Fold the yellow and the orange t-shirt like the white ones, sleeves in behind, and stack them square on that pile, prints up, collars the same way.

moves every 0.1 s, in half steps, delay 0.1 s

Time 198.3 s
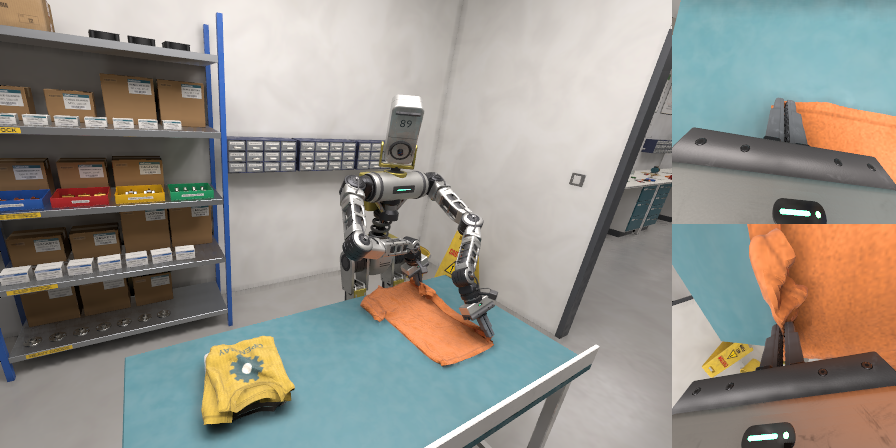C519 R605673565538590521421544456005e526610512 L648675485548579461416528454003e647602567

R489518494507500487500 L487516493503500492500
R489520494507500487500 L489518494502500493500
R492520494506500489500 L490518496502500493500
R493520496506500492500 L493518496503500492500
R496512498503500494500 L496512498
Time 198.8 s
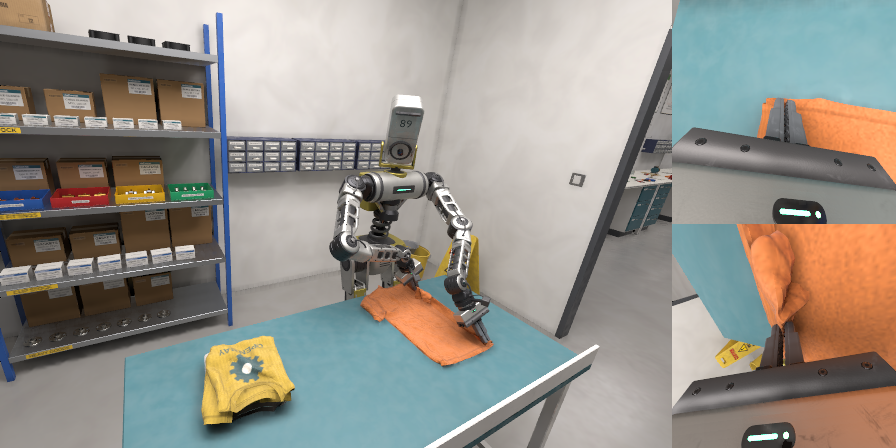C519 R602678563548583527427556459005e515613513 L645680483554576463418536455003e632607565

R497504500
hold
R501500499
hold
hold
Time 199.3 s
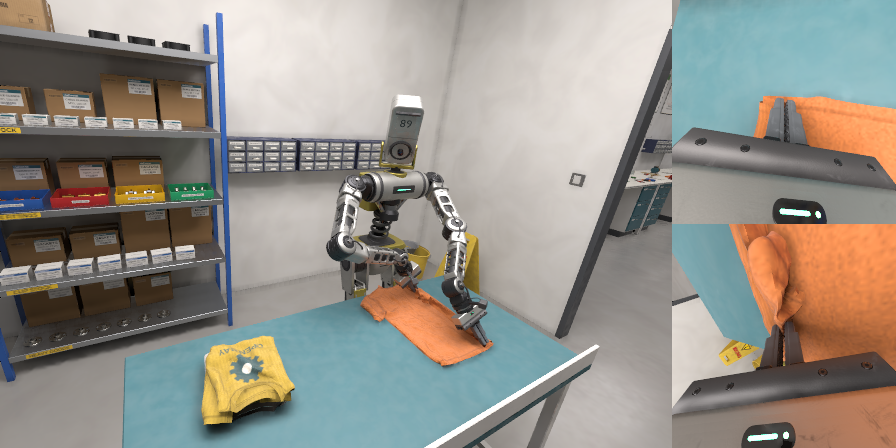C519 R601679563550582528428557460005e514613514 L645681483555575464419537455003e631607565

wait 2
R500500500501500499506 L499500499500500500510
R499502499e500496497 L499502499500500500506
Re502496496
L499500499500500500497
R493500498500500503500 L496498496497500503500
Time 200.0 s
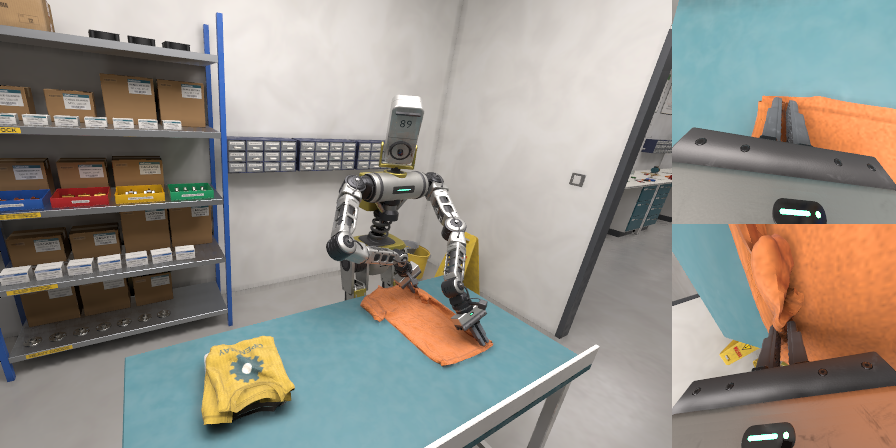C519 R601680562550582528429558460011e514612513 L644681482555575464419537455004e631608565

R489500494498500504500 L490500496497500506505
R487500493497500503500 L489500494497500506500
R487500493497500503500 L487500493496502507500
R486500494498500504500 L487500493496500507500
R487500493498500504500 L490500493494500506500
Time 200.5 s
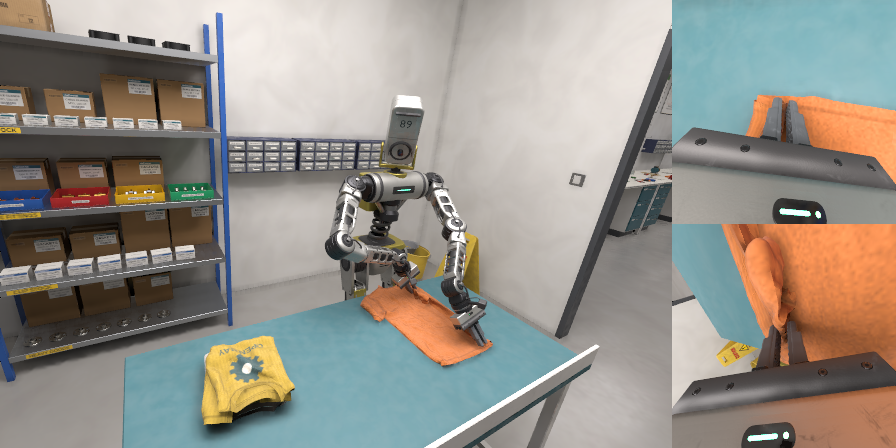C519 R598680561548583527427555459011e512611513 L642681481551577461417532454008e631608565

R487500493 L486502494494500506500
R489500494497500503500 L489502494496500507500
R489500494498500504500 L487500493496500507500
R487500493498500504500 L489500494497500506500
R485502493 L487500493497502506500
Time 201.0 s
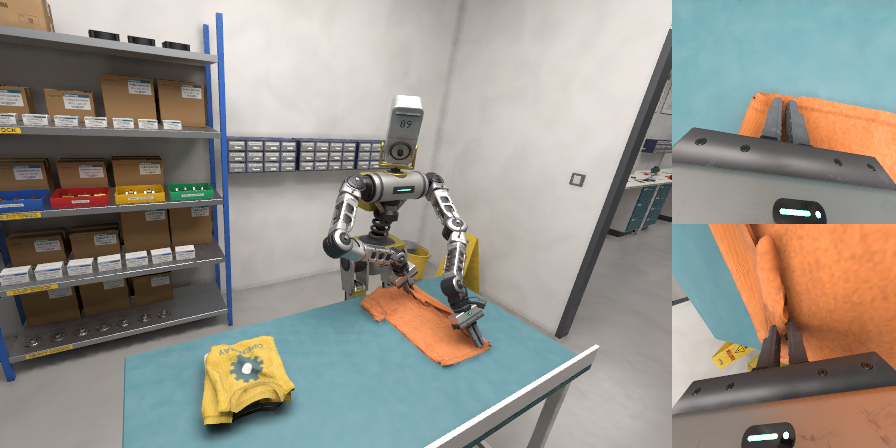C519 R595680559545585526425552459011e510609512 L639681479547578458416525452008e631608565

R486498494498500504504 L487498493496502507506
R485486490494500511500 L485486495496500510500e520486498
R482474487490500518506 L477474497494500511507e530478496
R479470487488500520500 L476468498495500513500
R479468484488500520505 L476466501497498514505
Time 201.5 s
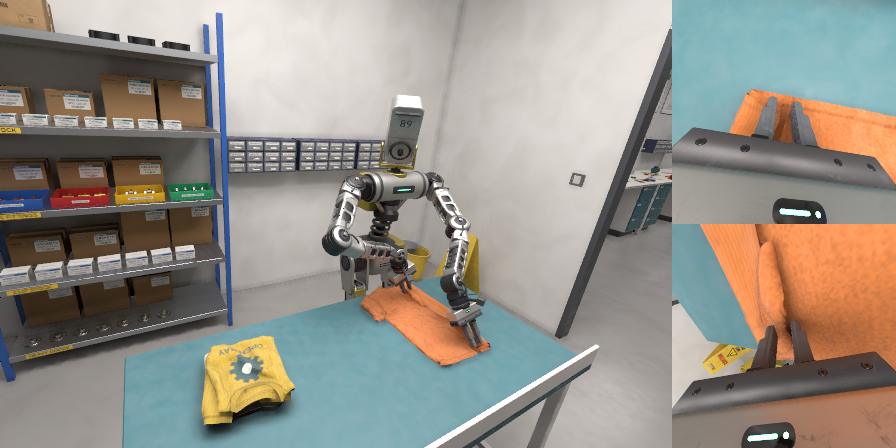C519 R590676556536591520421542456020e511604510 L634677478540579454413515452020e637604565

R474460475488500520500 L476458509498498513500
R468450470490500521505e505450482 L476450518501500513505
R464448465490500521500e500446483 L474444522504500513500
R464448465490500521505e495450486 L474444525504500513505
R463448464488500520500e497454491 L474444525504500513500
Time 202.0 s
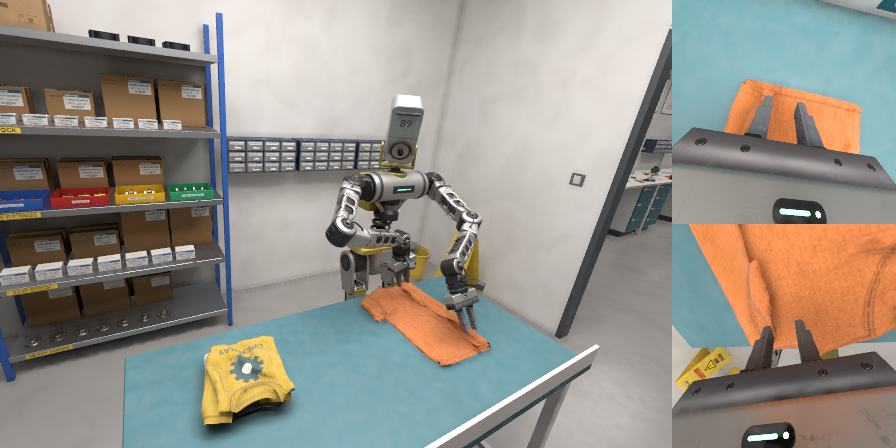C519 R582664548518598510415521453035e511592506 L627664482530584454413505452035e648597566

R467452465490500518500 L477448522504500510500
R481470480494500511500 L486468514503500506500
hold
hold
hold
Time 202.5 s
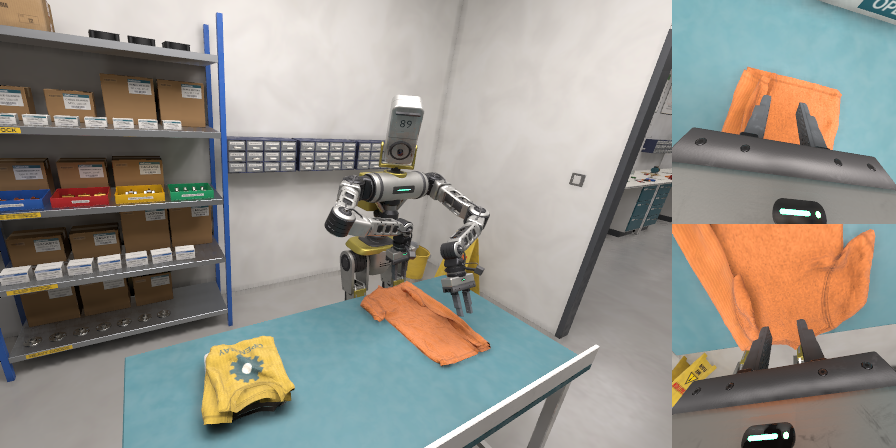C519 R576655543508600504413509452035e510586505 L623655486524586456412500452035e652594567

hold
hold
B500500496
B501500484
B502500467
R499500499 L496500498 B503500452
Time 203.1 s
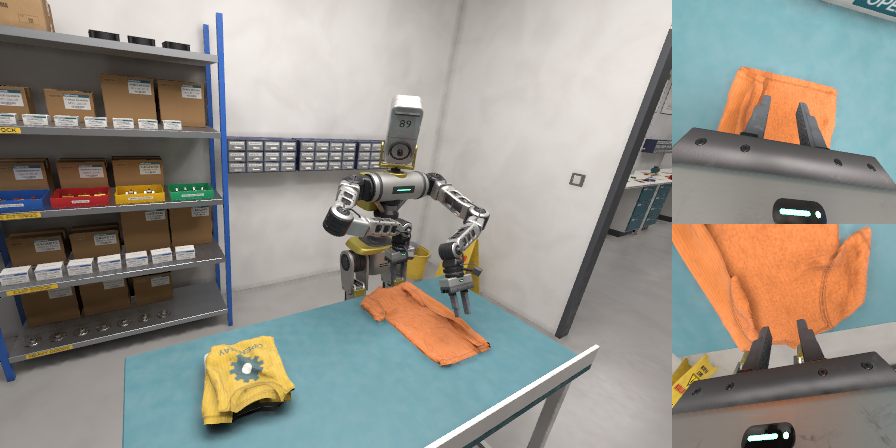C519 R573655542508600504411509456035e505587507 L617655483522586455410500456035e649594562

R497500500 B503500441
R497500500 L497500500 B504500435
B504500434
B503500438
B503499447
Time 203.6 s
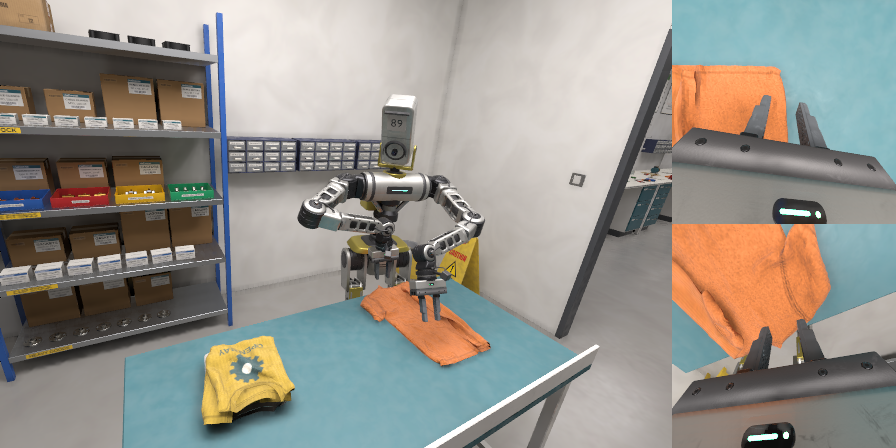C519 R557655541509600502403509476035e486586520 L587655473512586451403500476035e638594545

B502499460
B501500477
R503500500 L503500500
hold
L503500500
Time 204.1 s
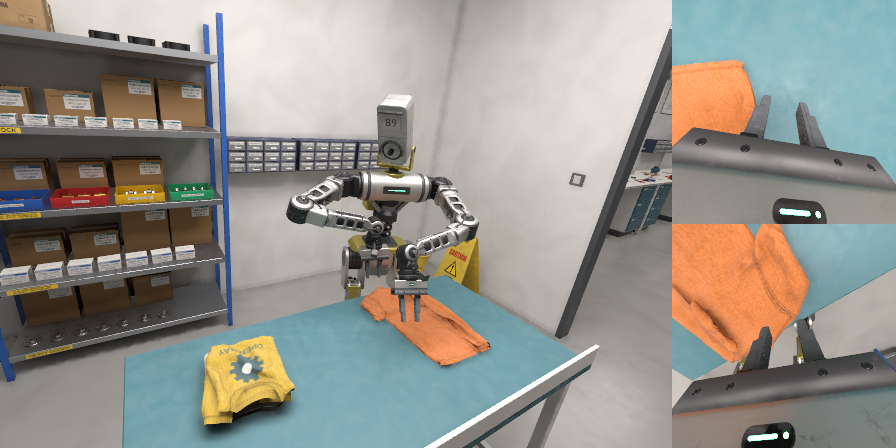C519 R550655541509600501401509486035e475587530 L573655471507586450401500486035e629594536

hold
hold
hold
R496506490500492503500 L516506496499492499500
R492514483498484504500 L534514492496484498500
R489516480498480504500 L541518491496480498500
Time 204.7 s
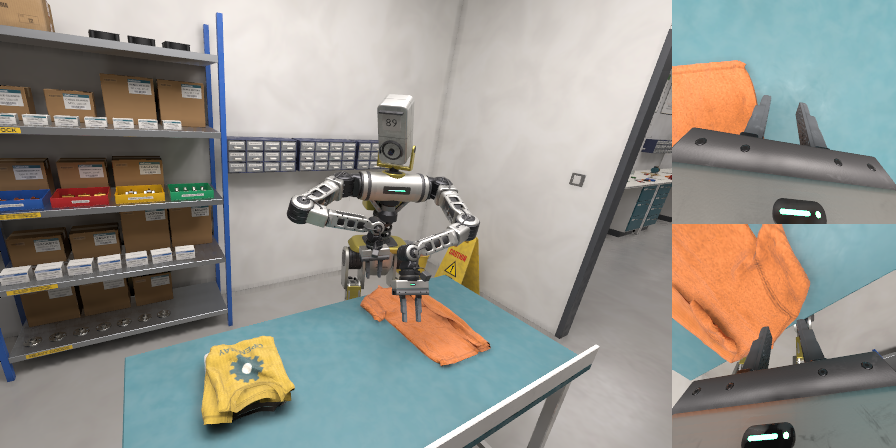C519 R550656540508600501402508484035e475586529 L574656471509586450401501484035e629594536

R489514480498480504500 L540516490496480498500
R489514480498482504500 L538514491496482498500
R491516479498482504503 L538514491496482498500
R492516480498480504500 L538516491496480498500
R491516479498482504500 L540516490496480498500
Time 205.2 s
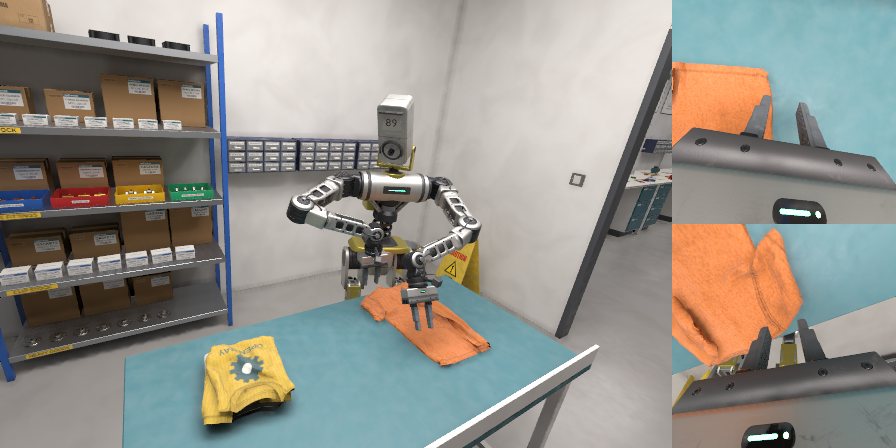C519 R547660535504600501406504466038e475586529 L585660468519584449406501466035e632597537

R489514480497482506500 L538516491496482498500
R491514481497482506500 L536514491496482498500
R495508489 L523508495497488500500
R499502496500496500500
L500500500
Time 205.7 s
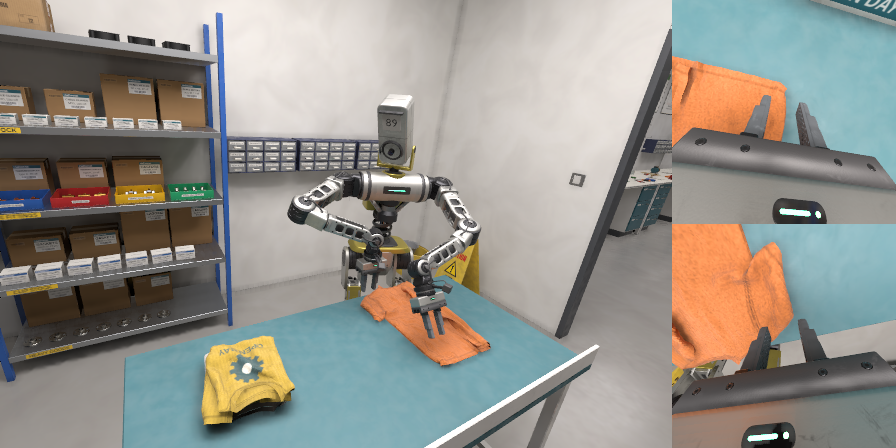C519 R545664530500600500412500452038e476587529 L594664466528582450413500452035e632599538

R500500500
R500504500 L501502499500500500497e501492499
R500518500 L509516492
R499532499 L516530482
R497538497 L519538479
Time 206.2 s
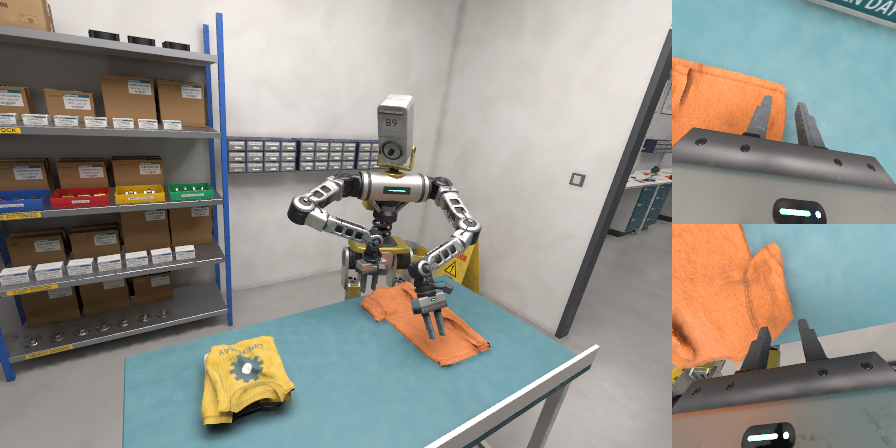C519 R545666530500600500413500451038e477589529 L596666465528582450413500451032e631600538

R499540499500500500497e507514499 L519536479
R499540499500500500497 L520536481
R499540499 L520538481
R497542500 L510542487
R500542500 L502542496
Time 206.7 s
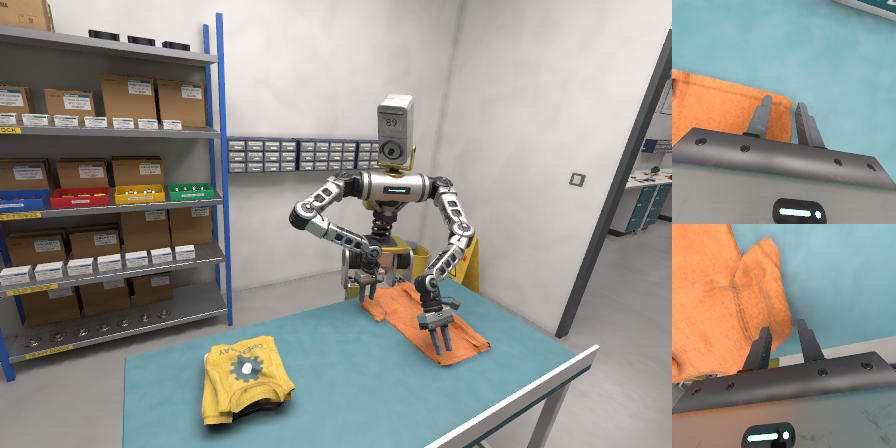C519 R544676529500600500413500452035e478593529 L601676459528582450413500451032e627604540

R500530500 L499530501
R500518500 L500516500
R500510500 L500512500
R500510500 L501510501
R501506501 L501506501
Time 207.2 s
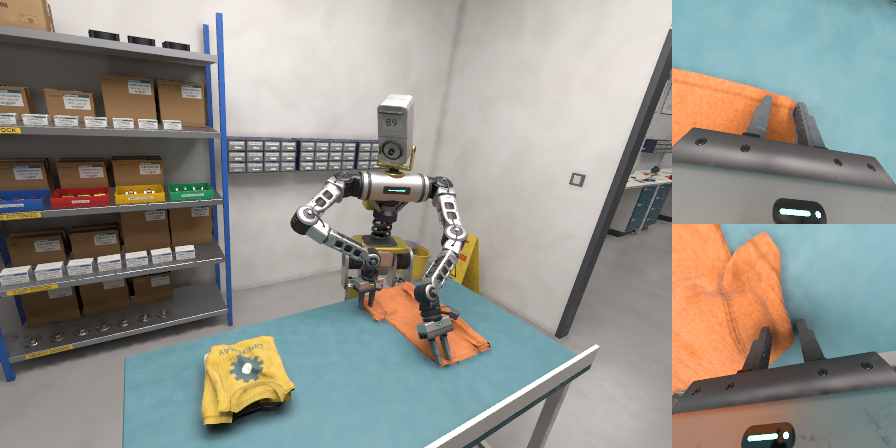C519 R544684529500600500413500451035e480597530 L601683459528582450413500451032e622608541

R504502502500500500496 L506504503500500500490
R506502503 L507504504500500500490
R506502503500500500495 L507504504501500501495
R506502503 L506504503
R506502503501500501490 L507504502500500500494
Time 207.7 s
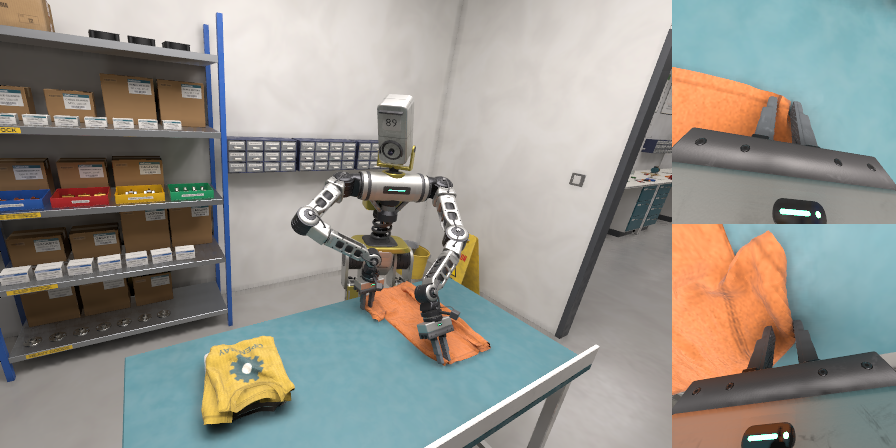C519 R545684530500600500412500452026e480597529 L602683460528582449412500452019e624608541

R506502503501500501490 L508504503
R504502504500500500497 L508504503501500499496
R504502504 L510504504
R506502503500500500496 L507504504501500501497
R506502503 L506504503
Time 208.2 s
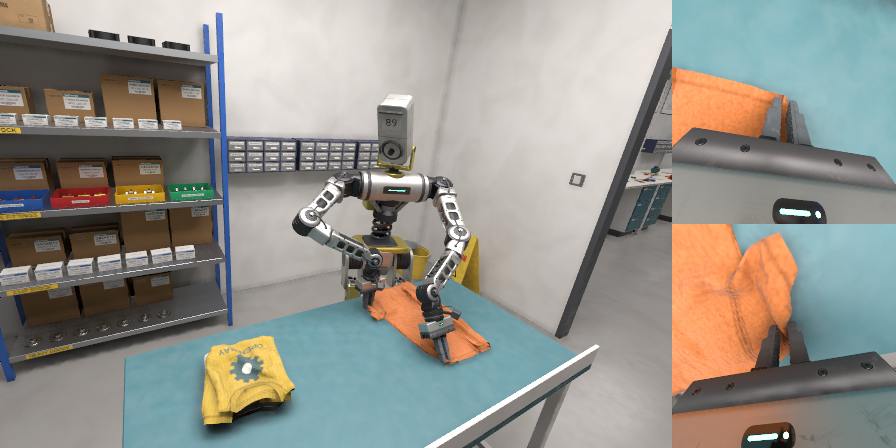C519 R547684531501600500413500451009e482598529 L603683460528582449412500452004e627608541

L504504502500500500503
R501502501501500501500
hold
hold
R501502501500500500497 L504504502503498500495
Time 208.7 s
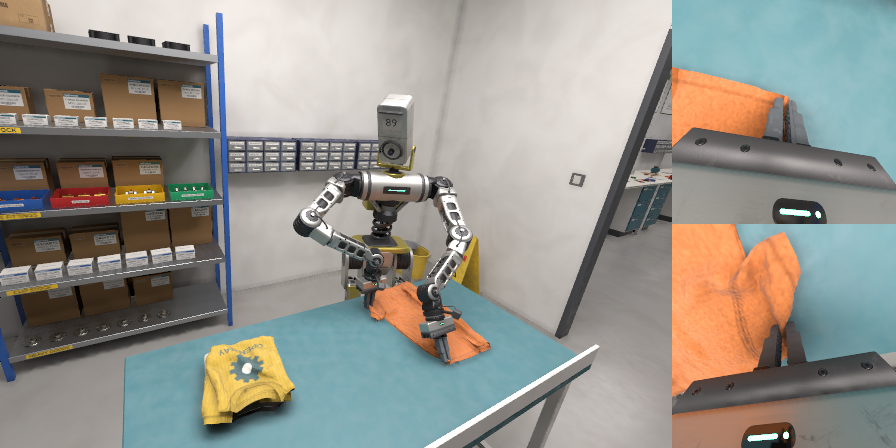C519 R547684531500600500412500452009e482598529 L604683461527582449412499452005e628608541

hold
R500504500500500500503 L501504501
L501504501500500500500
R500502500501500501497
hold
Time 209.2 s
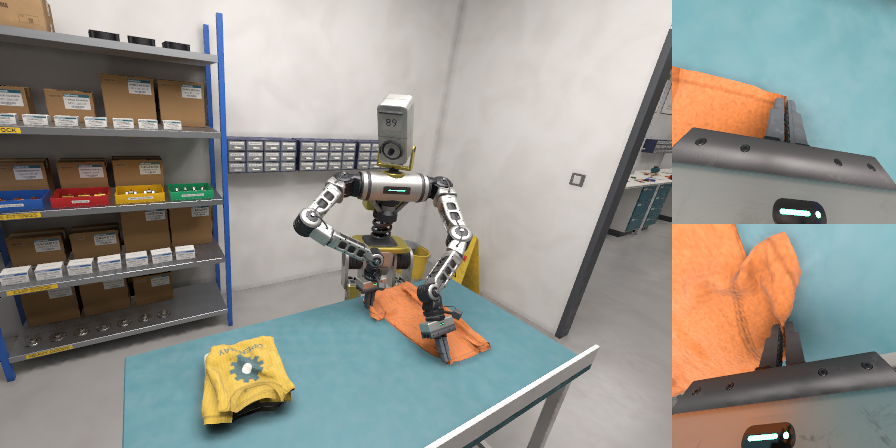C519 R548684531500600500412500452007e482598529 L604683461527582449412500452003e628608541

R500502500500500500500
R500502500500500500503
R500504500500500500495
hold
hold
